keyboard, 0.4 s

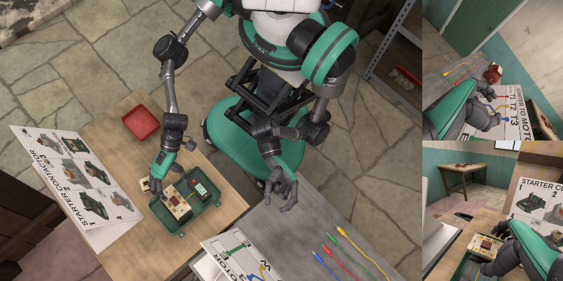R -131 1264 394, 31 87 -38, -76 -1 -65, 70, tips 15 4 124, 21 89 126, 4 90 125, -12 90 122, -27 88 110. L 165 1145 309, -38 12 -92, -91 -22 34, 32, tips 15 -24 124, 23 -71 125, 7 -71 125, -10 -41 65, -21 -39 59. Base. Camera 2217, -1 92 40, 100 1 0

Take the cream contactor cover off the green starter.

R> a3 f4 s16 i3 j2 L> a19 f16 w5 k1 e15 l7 z4 little 0 -1 0
